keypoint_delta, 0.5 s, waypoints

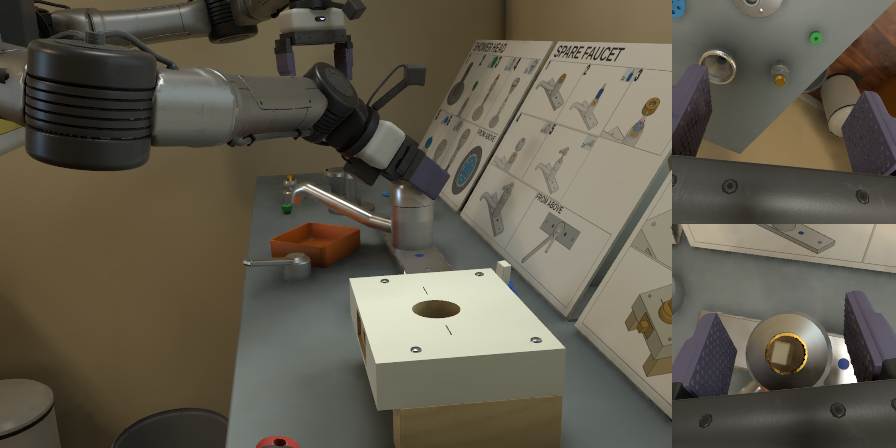R 100 190 912, 72 63 31, 40 0 -92, 77. L -35 67 1165, 4 100 -6, -85 0 -53, 94. Camera 294, -1 26 96, 100 4 0

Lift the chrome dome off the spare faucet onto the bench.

R500508500
